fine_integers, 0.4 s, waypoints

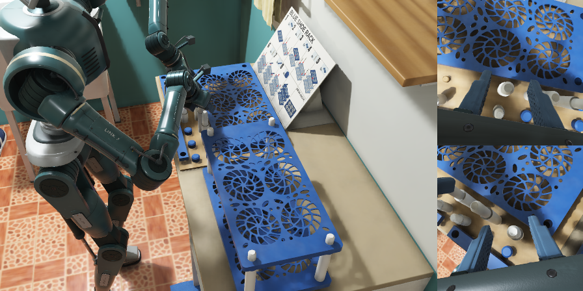R 431 40 174, 34 46 -82, 80 -59 0, 48. L 413 179 175, 57 9 -82, 15 -99 -1, 48. Base. Camera 390 -1112 1086, 5 73 -69, 100 -8 -1
43060,4033,17442,-24670,-12466,-7821,4844,41264,17943,17532,-29355,-2172,-9287,4845,0,0,0

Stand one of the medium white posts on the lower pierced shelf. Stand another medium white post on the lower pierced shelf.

43287,4101,14323,-24665,-12439,-7719,4844,41150,17925,14407,-29353,-2184,-9290,4845,-24,10,2
